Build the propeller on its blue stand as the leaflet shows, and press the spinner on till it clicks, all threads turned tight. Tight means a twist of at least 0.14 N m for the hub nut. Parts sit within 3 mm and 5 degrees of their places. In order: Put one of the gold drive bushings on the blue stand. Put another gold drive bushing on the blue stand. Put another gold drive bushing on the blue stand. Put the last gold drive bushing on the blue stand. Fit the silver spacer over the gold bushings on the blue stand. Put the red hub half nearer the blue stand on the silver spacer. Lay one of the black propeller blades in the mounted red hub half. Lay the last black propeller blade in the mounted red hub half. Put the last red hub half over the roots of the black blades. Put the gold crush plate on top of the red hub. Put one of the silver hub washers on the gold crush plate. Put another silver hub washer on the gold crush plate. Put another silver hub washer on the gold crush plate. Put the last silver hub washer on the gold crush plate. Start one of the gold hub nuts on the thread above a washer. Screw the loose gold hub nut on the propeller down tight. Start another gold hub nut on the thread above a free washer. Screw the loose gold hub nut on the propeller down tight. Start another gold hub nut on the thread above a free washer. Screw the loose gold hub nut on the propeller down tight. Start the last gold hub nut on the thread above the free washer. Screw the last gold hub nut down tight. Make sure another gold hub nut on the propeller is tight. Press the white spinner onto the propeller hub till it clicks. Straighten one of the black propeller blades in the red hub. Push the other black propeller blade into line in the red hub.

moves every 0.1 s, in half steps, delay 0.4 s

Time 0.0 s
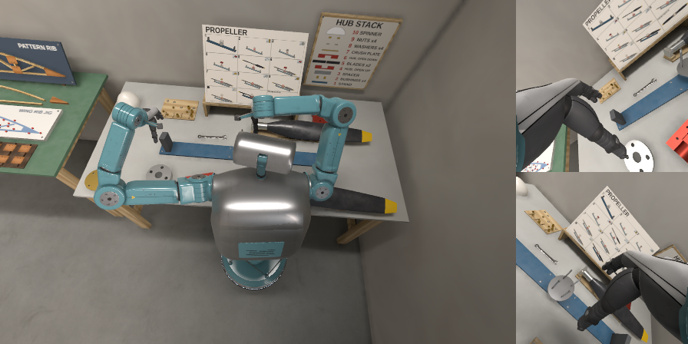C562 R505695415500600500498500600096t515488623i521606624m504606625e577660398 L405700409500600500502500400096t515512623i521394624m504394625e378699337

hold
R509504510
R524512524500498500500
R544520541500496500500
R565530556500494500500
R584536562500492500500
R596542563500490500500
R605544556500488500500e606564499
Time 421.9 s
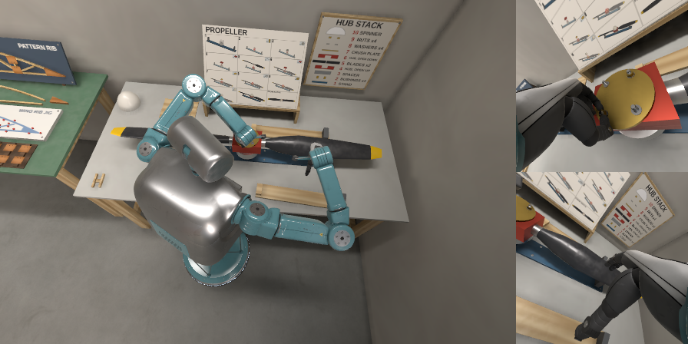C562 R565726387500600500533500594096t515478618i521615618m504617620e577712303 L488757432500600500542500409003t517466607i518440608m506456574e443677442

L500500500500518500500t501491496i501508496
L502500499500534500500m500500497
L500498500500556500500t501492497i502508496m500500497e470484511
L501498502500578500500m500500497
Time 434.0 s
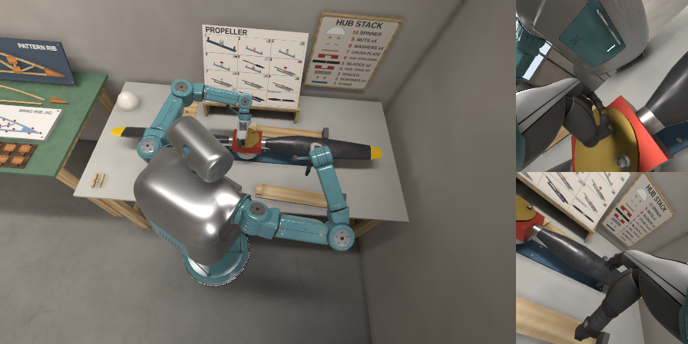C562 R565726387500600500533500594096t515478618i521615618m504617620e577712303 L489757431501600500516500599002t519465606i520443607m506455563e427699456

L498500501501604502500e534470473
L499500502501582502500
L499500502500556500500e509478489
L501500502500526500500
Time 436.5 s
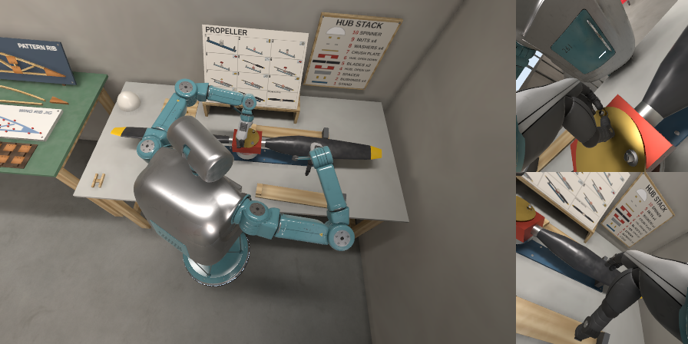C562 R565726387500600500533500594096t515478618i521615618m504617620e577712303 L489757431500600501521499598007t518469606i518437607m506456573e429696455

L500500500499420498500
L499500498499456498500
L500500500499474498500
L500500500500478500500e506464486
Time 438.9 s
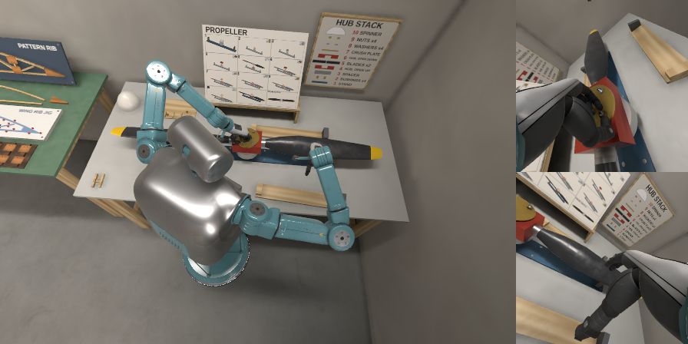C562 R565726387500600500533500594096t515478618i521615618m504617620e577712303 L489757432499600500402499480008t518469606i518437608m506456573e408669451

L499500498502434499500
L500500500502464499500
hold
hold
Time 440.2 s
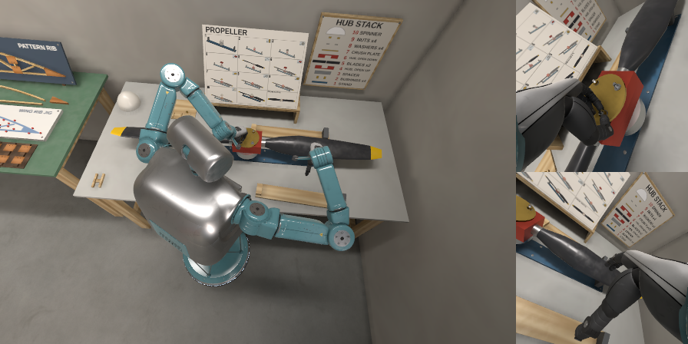C562 R565726387500600500533500594096t515478618i521615618m504617620e577712303 L488757432500600500442500418003t518466607i519440608m506456574e422671449

L502500499500544500500t501491496i502509496m500500497e464500507
L502500499500566500500m500500497
L502500499500584500500m500500497
L501502498499594502500m500500497e452488500
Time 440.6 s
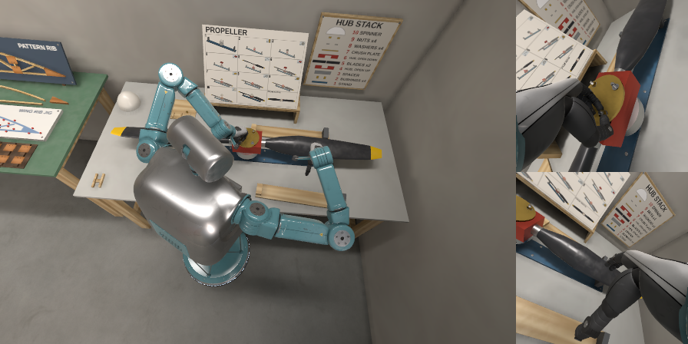C562 R565726387500600500533500594096t515478618i521615618m504617620e577712303 L488757432500600500435500424003t518467606i519441607m506456572e420671450

L501502498501586502500
L501502498500568500500m500500497e494488493
L501500498499540498500
Lm500500497
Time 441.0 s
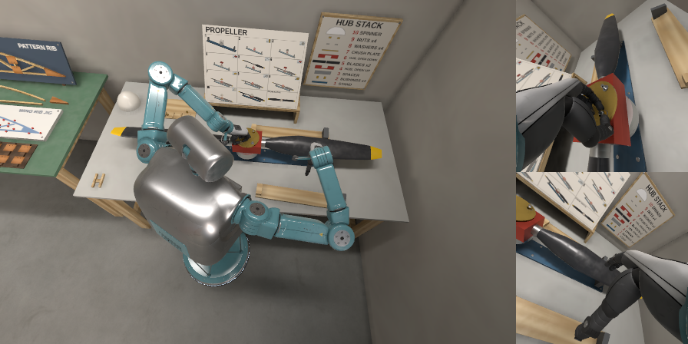C562 R565726387500600500533500594096t515478618i521615618m504617620e577712303 L488757432499600500406499467003t518466606i519441608m506456568e410672452

hold
hold
Lt500492497i501508496m500499499
L501500498500496500500t500497498i500504498e497510505
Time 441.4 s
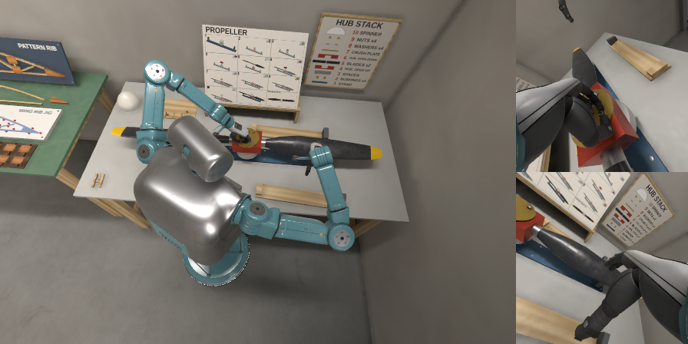C562 R565726387500600500533500594096t515478618i521615618m504617620e577712303 L488757432500600500400500508003t518466606i519441608m506456565e406669450

L501500498500494500500t500501500i500499500m500500501e491520511
L499500498500490500500m500501501e491522511
L499500498500484500500t500502500i500497500e491522511
L500500500501476502500t500503501e492532515
L499500502501456502500t500502500i500498500
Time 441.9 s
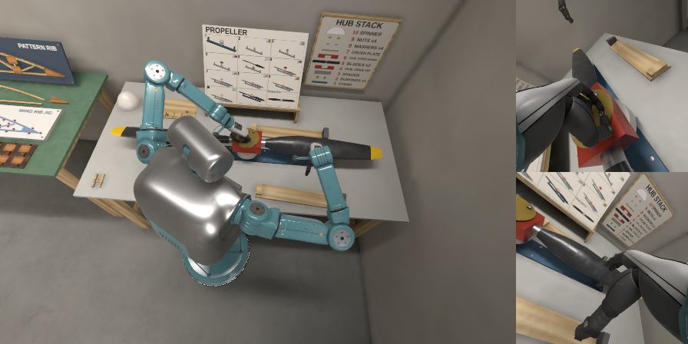C562 R565726387500600500533500594096t515478618i521615618m504617620e577712303 L488757432500600500400500507004t518467606i519441608m506455563e406670451

L499500502500434500500i500498500m500500504
L498500501502416499500e542508502
L498500501500406500500t500499500i499499500m500500505
L499500498500400500500e587492484
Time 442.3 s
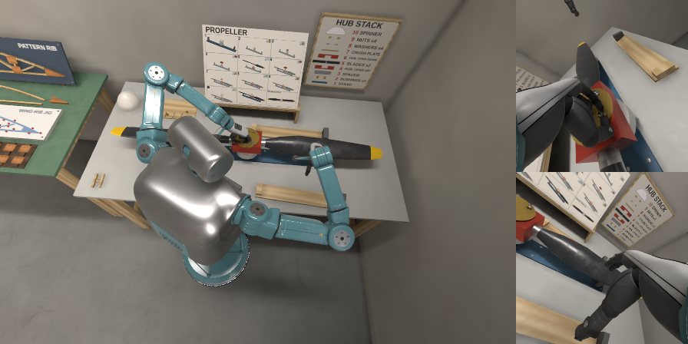C562 R565726387500600500533500594096t515478618i521615618m504617620e577712303 L488757432499600500400499495006t518469607i519439608m506456564e404675453

L499500498502400499500m500500504
L498500499502400499500m500500504e597496469
L498502499501400502500
L497500497501400502500m500500502e580506467
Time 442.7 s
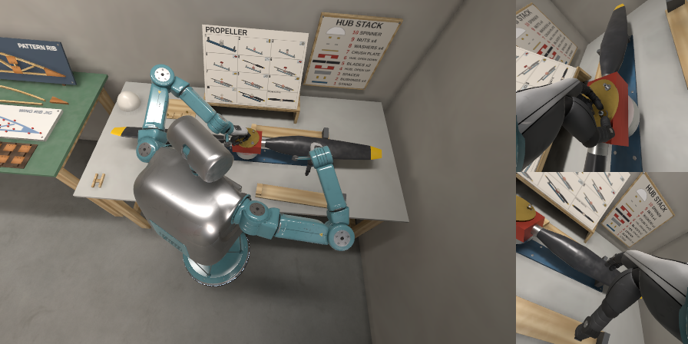C562 R565726387500600500533500594096t515478618i521615618m504617620e577712303 L488757432499600499419499441008t518470606i519437608m506456568e412678454

L499500496501404502500
L499502496501420502500e553500469
L499502496501442502500
L499500498500470500500
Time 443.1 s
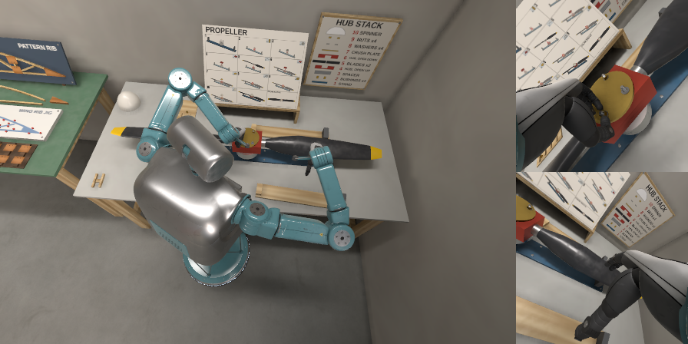C562 R565726387500600500533500594096t515478618i521615618m504617620e577712303 L488757432500600499471499404007t518469607i518437608m506457573e431678449

L500500500498490501500
hold
hold
L502500499502502499500t499497500i500503500
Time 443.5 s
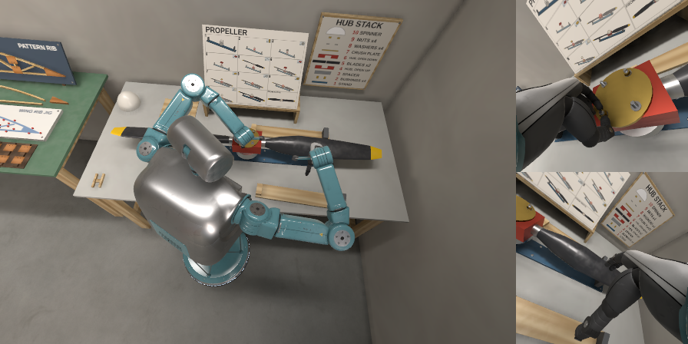C562 R565726387500600500533500594096t515478618i521615618m504617620e577712303 L487757431500600500539500408007t518469607i518437608m506457574e442679443

Lt499495500i500505500
L500500500502502499500t500496500i501505500
L500500500500504500500t500501500i500505500
L500500500500506500500t500501499i500502499
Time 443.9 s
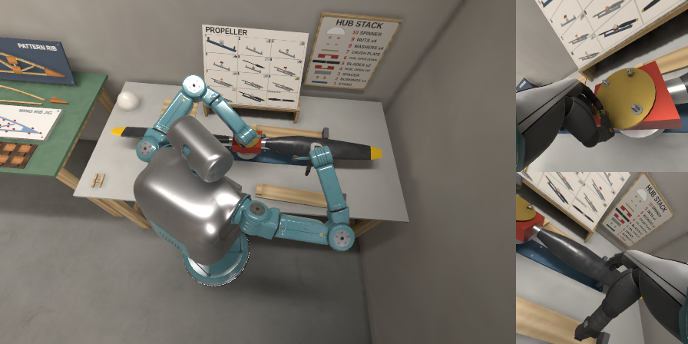C562 R565726387500600500533500594096t515478618i521615618m504617620e577712303 L487757431500600499543499410007t518469607i518437608m506457574e443679443

L500500500500508500500t501496497i501505497m500500498
L502500499500516500500t501492496i502507495m500500497
L502500499500524500500t500495498i501505497m500500497
L501498502500544500500t500495498m500500497
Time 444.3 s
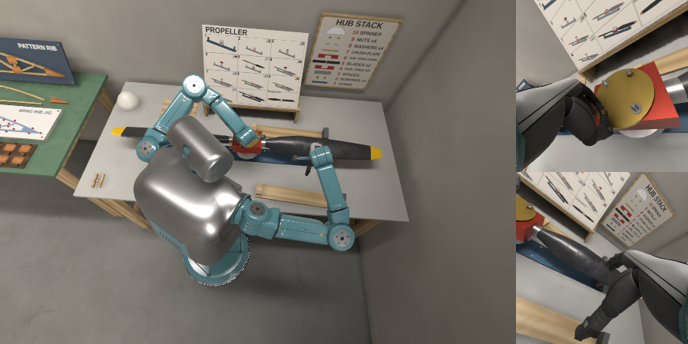C562 R565726387500600500533500594096t515478618i521615618m504617620e577712303 L487757431500600500541500409003t518466607i518441609m506457574e443679443

L501498502500566500500t501495497i501507496m500500497
L502500501500590500500t501494497m500500497e440482524
L503500503500606500500t501493496m500500497
L502498501500614500500t501491496i502509495m500500497e398494537
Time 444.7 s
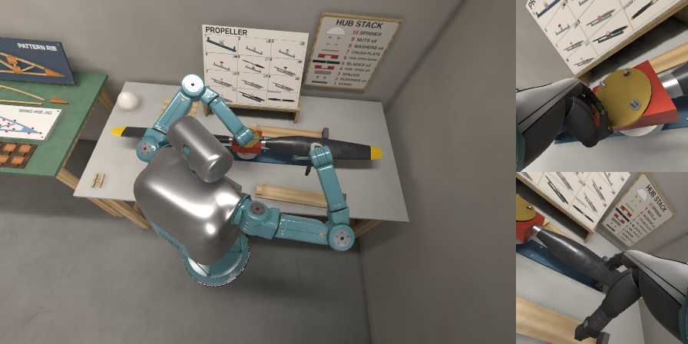C562 R565726387500600500533500594096t515478618i521615618m504617620e577712303 L487757432500600500533500406002t518466606i519441608m507457572e441678444

L504498501500616500500i502509496m500500497
L504500501500616500500m500500497e394504524
L504500499499612498500
L504498499499588498500
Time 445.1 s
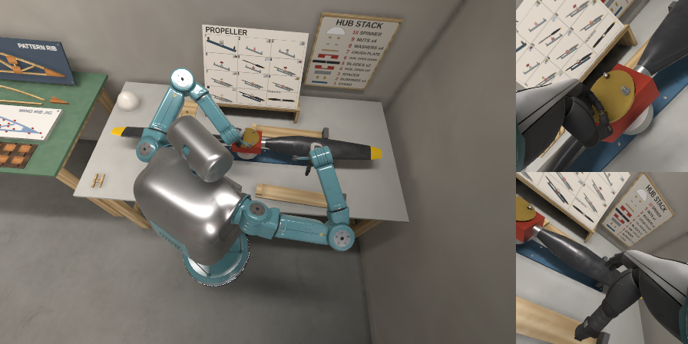C562 R565726387500600500533500594096t515478618i521615618m504617620e577712303 L488757432500600500468500405002t517466606i518442607m507456567e429676449

L501500498498560501500m500499499
L501500498498548501500e495474489
L501500496498546501500e512454478
L501500498500546500500e514472485
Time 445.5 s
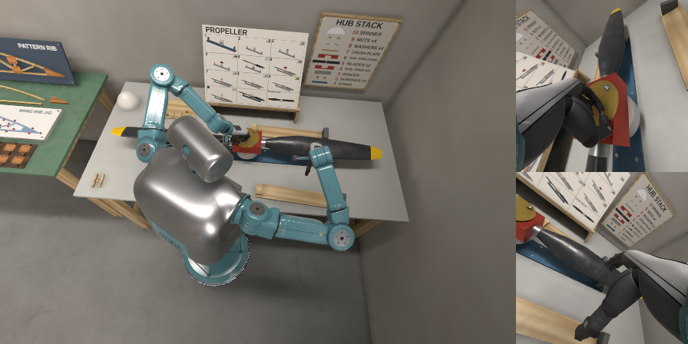C562 R565726387500600500533500594096t515478618i521615618m504617620e577712303 L488757432500600501408500462001t517466606i519442608m507456564e407676454

L503500497502544499500e496514507
L503500497500544500500e480562529
L503500497500546500500e475584535
L501498498500548500500e486586529
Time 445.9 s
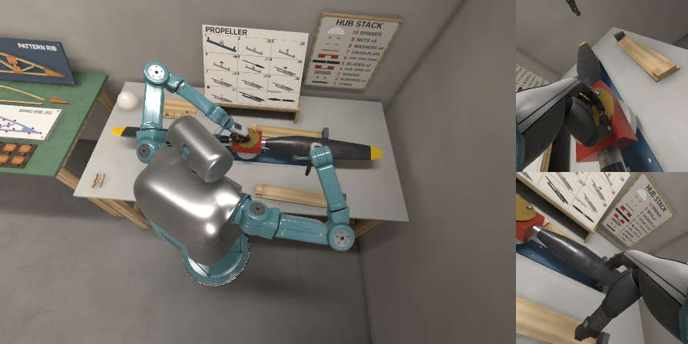C562 R565726387500600500533500594096t515478618i521615618m504617620e577712303 L488757432500600500400500501002t517466606i519442608m507455563e405671452

L501498496500550500500e494584523
L503500495501570502500e518598520
L501500496501596502500
L501500496499614502500
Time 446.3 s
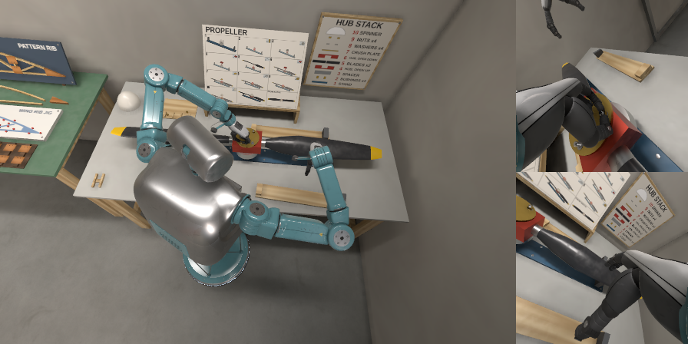C562 R565726387500600500533500594096t515478618i521615618m504617620e577712303 L489757432501600500406501534002t518466606i519443608m507455563e402681456

L501500496501616502500
L498500494500598500500
L499500496501574502500e568504484
L499500496501544502500
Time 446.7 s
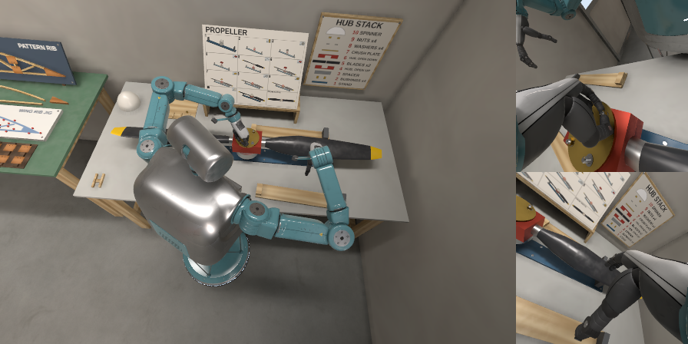C562 R565726387500600500533500594096t515478618i521615618m504617620e577712303 L489757432501600500435500576002t518466606i519442608m507455563e406699460

L499500498501518502500
hold
hold
Lt499494498i500505497
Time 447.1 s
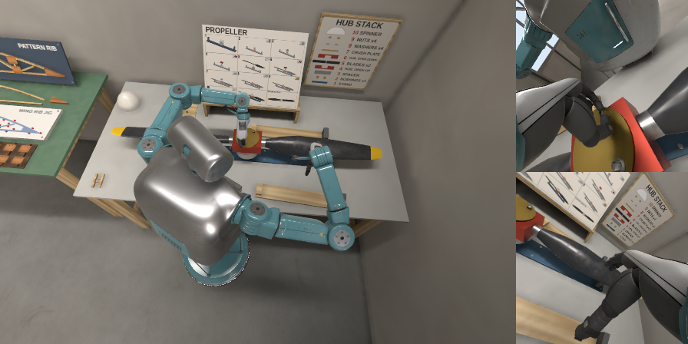C562 R565726387500600500533500594096t515478618i521615618m504617620e577712303 L489757431501600499500501600002t519466606i519442608m507455563e422704457

L499500498502496501500t500499500i500501500
L499500498502494501500t500501500i500499500
L499500498501492502500t500502500i500498500
L500500500501486502500t500502500i500497500
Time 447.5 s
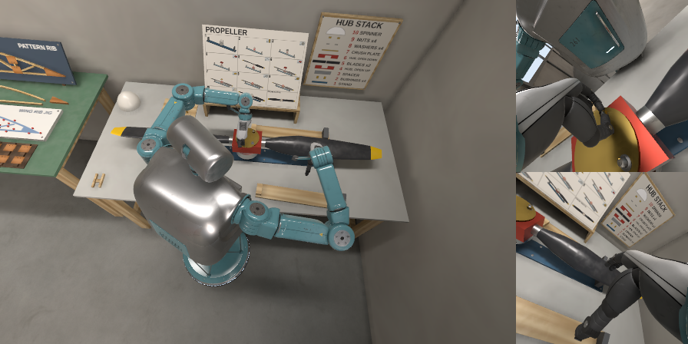C562 R565726387500600500533500594096t515478618i521615618m504617620e577712303 L489757431501600499508501600002t519466606i519442608m507455563e425704457

L500500500500476500500t500503500i500497500
L501500502500454500500t500503500i500497500
L501498502500434500500t501504500e439488512
L499498504500412500500
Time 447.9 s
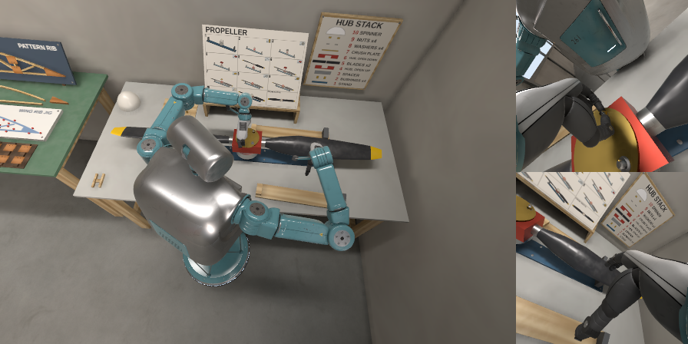C562 R565726387500600500533500594096t515478618i521615618m504617620e577712303 L489757431500600500504500600004t519467607i519441608m507455563e424704457

L499500504500398500500t501501500m500500501e414468507
L499500502500402500500t499498500i499499500m500501505
L499500502500412500500m500501506e448444495
L499500502499420498500m500501505
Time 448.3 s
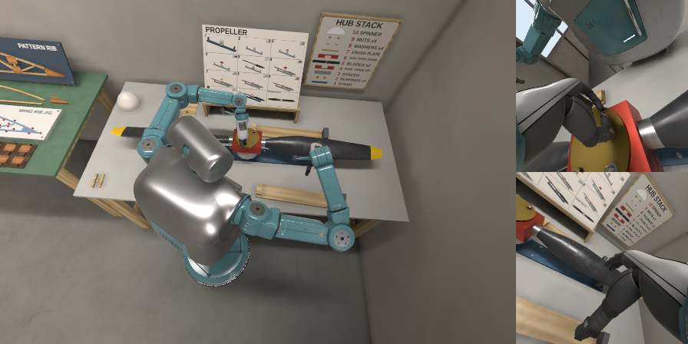C562 R565726387500600500533500594096t515478618i521615618m504617620e577712303 L489757431500600500472500596009t519471606i519438608m507455563e416703459

L498500501499428498500m500500503
L498500499500434500500e498448488
L498500501498436501500e505458490
L498500501498430501500
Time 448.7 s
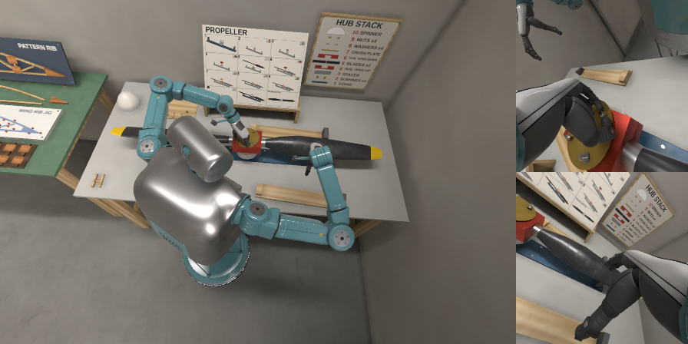C562 R565726387500600500533500594096t515478618i521615618m504617620e577712303 L489757432499600501416499554008t519470606i518437608m507456567e402695459

L498500501500422500500
L501500502501414498500e542502500
L501500502501402498500
L500498500500392500500
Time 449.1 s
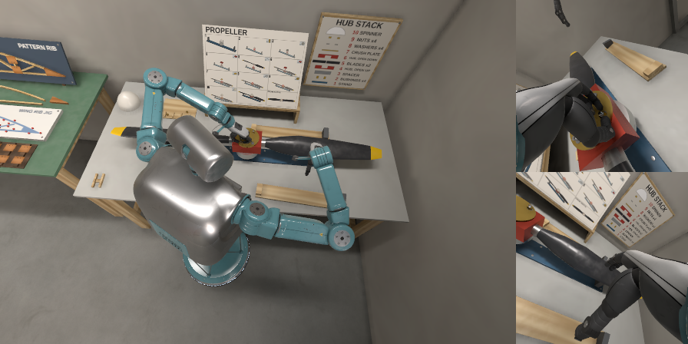C562 R565726387500600500533500594096t515478618i521615618m504617620e577712303 L488757432499600500400499507008t519470606i518437608m507456570e400684457

L499498498500388500500e610494477
L498500499501392502500m500500502
L498500499502410501500t499500500m500500503
L498500499501434502500e562506477
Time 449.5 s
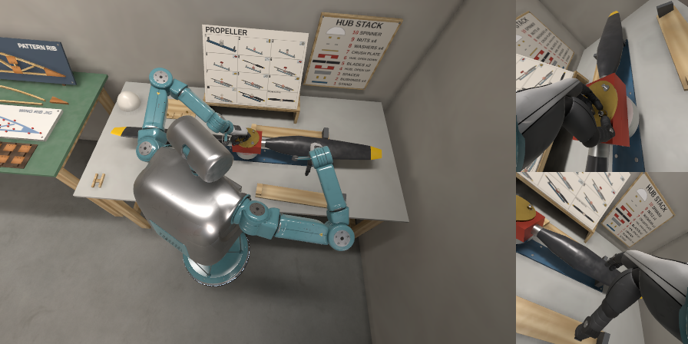C562 R565726387500600500533500594096t515478618i521615618m504617620e577712303 L488757432500600500416500446008t519469606i518437608m507456570e409684457

L499500498501464502500m500500502
hold
hold
Lm500500501
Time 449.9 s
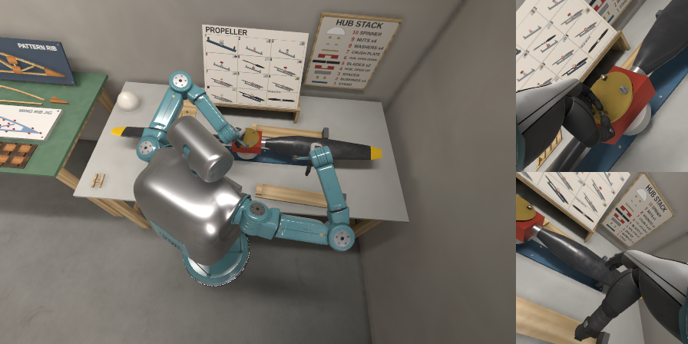C562 R566726387500600500533500594096t515478618i521615618m504617620e577712303 L488757432500600500476500403008t518469606i518437608m507457572e429685452

Lt500497500i500503499
L500502500t500495500i501505500
L498502501498500499500i501505500
Li501505500
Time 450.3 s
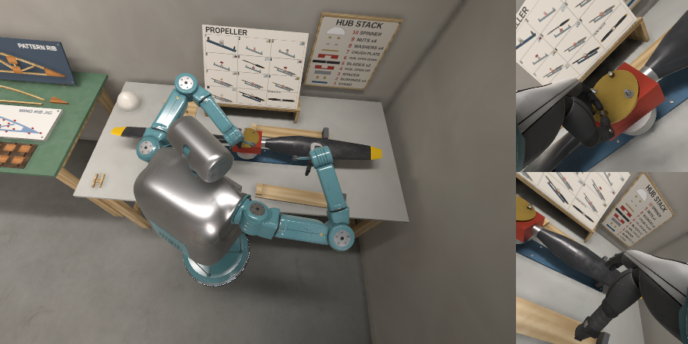C562 R565726387500600500533500594096t515478618i521615618m504617620e577712303 L488757432500600501492501400008t518469606i518437608m507457574e433685450

L500502500500502500500t500499499i500503498
L500502500501504502500t501491494i502510493m500500497
L500502500500506500500t502484490i503516489
L500500500500506500500t502483490i504517489m500500497
L502498501500512500500t502482490i503518489m500500497
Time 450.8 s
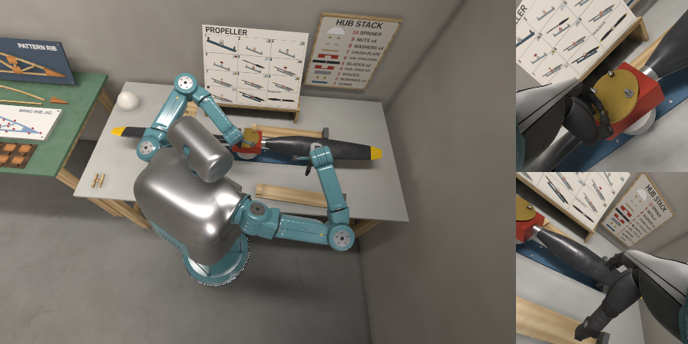C562 R565726387500600500533500594096t515478618i521615618m504617620e577712303 L487757432500600499492500400002t518466607i518440609m507457574e432685451

L502500501500530500500m500500497
L501500502500544500500m500500497
L502500499500532500500m500500497
L502500499
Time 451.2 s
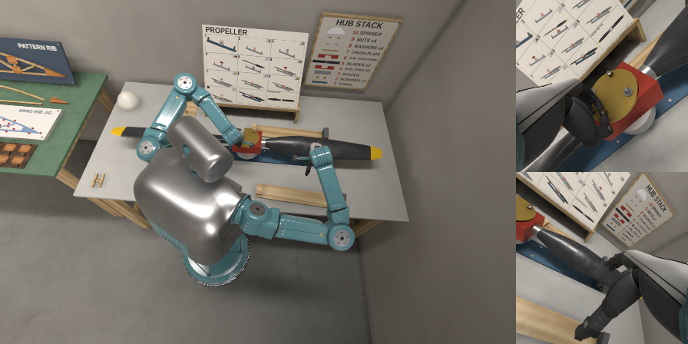C562 R565726387500600500533500594096t515478618i521615618m504617620e577712303 L487757432500600500488500401001t518465606i519441607m507457571e432685451

Lm500500497
hold
L502500499499508498500e494494500
L504500501498546501500t503482489m500499498e456496513
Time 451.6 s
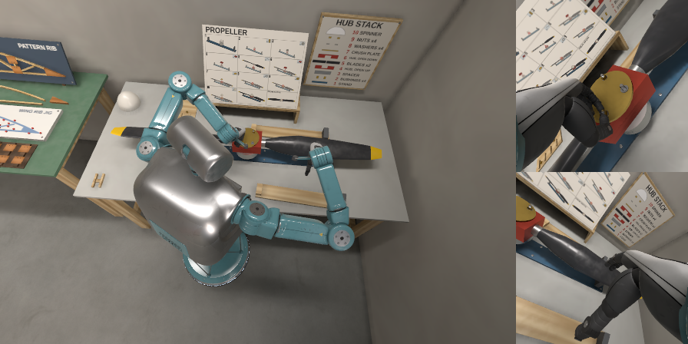C562 R565726387500600500533500594096t515478618i521615618m504617620e577712303 L487757432500600500467500406001t517465606i519442608m507457568e426685453

L504500501498582501500
L502500501499564498500e437502513
hold
hold
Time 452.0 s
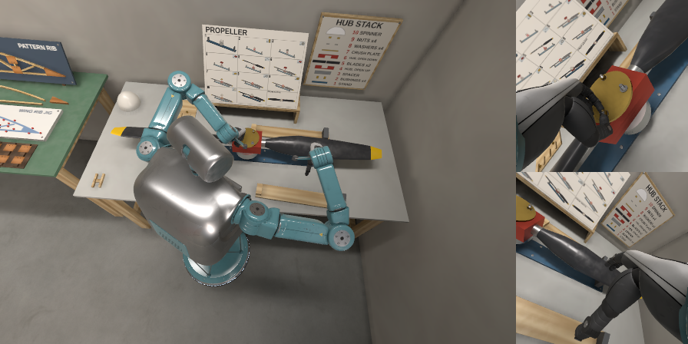C562 R565726387500600500533500594096t515478618i521615618m504617620e577712303 L487757432500600500463500407001t518465606i519442608m507457565e425684453

L503500497500502500500
hold
hold
L503500497498520501500
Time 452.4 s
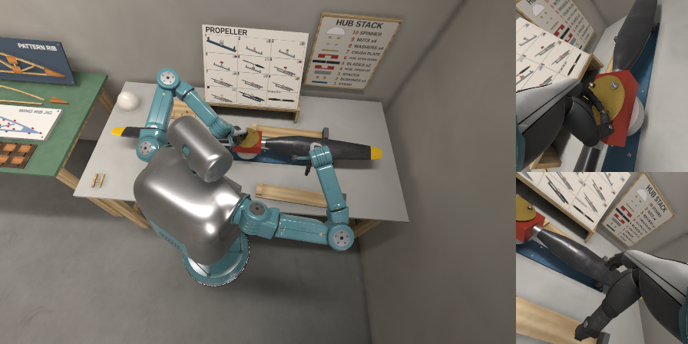C562 R565726387500600500533500594096t515478618i521615618m504617620e577712303 L487757433500600500430500428002t520466606i518442608m507456563e414684456

L504500499498536501500
L504500499500526500500
L503500497500510500500
hold
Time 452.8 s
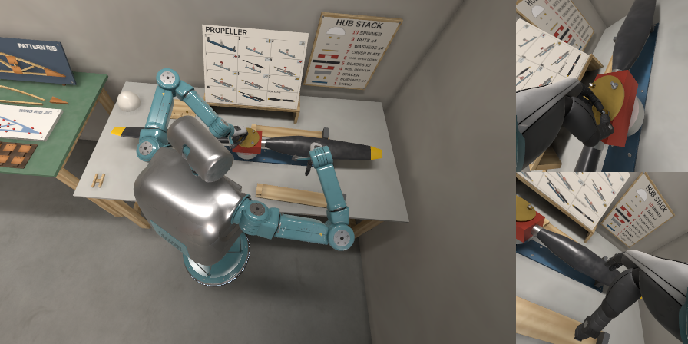C562 R565726387500600500533500594096t515478618i521615618m504617620e577712303 L487757433500600500430500429002t520466606i518442608m507456563e414684456

hold
L503502497500520500500
L505500496500536500500
L503500497498526501500
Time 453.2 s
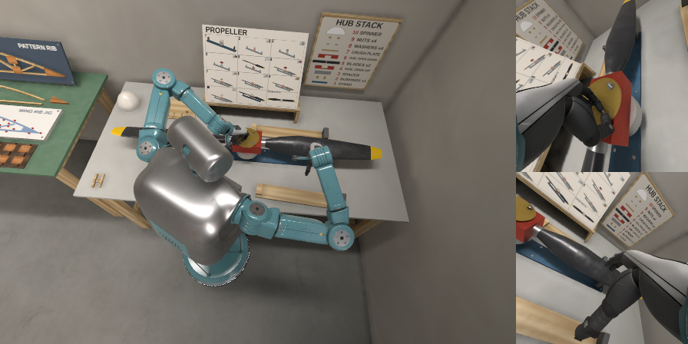C562 R565726387500600500533500594096t515478618i521615618m504617620e577712303 L488757433500600500419500442002t520466606i518442608m507456563e409685457

L503500497498510501500
hold
Lt499481488i504518487
L503500497500504500500
